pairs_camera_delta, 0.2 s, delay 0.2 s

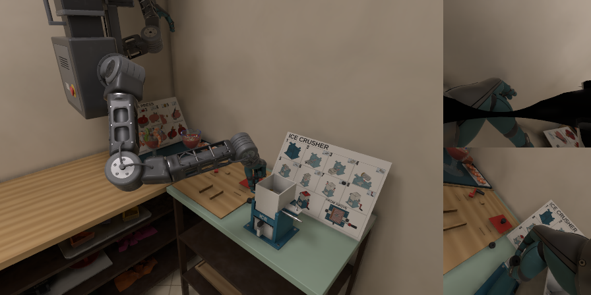R 124 139 965, 11 92 37, 46 -38 80, 14, tips 17 26 125, 15 68 125, 7 44 70, -10 41 62. L -339 -696 1516, 0 91 42, -77 27 -57, 96, tips 15 12 123, 21 -106 124, 4 -106 125, -13 -107 122. Base. Camera 1551, 0 -91 -42

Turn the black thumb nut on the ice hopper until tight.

R: position x=+0 y=+0 z=+0 grip=-8 thumb thumb_x=-19 thumb_y=+6 thumb_z=+0 index index_x=+17 index_y=-7 index_z=+0 middle middle_x=+0 middle_y=+0 middle_z=+0 ring ring_x=+0 ring_y=+0 ring_z=+0 | base forward=+0 left=+0 turn_left=+0.0
